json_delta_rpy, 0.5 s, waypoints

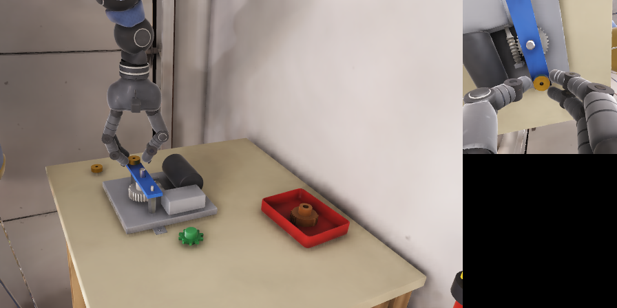R 474 22 943, -1 1 -100, -100 2 1, 27, tips 0 -25 177, 15 24 178, -15 24 178. Camera 486 -861 1371, 21 88 -43, 98 -19 8

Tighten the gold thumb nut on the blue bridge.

{"arm": {"position": {"x": -1.1, "y": 1.8, "z": -0.2}, "rotation": {"roll": 0.0, "pitch": -0.3, "yaw": 55.1}, "grip": 0.17, "thumb": {"thumb_x": 0.0, "thumb_y": 0.2, "thumb_z": -0.4}, "index": {"index_x": 0.0, "index_y": -0.4, "index_z": -0.1}, "middle": {"middle_x": 0.0, "middle_y": -0.5, "middle_z": -0.1}}}
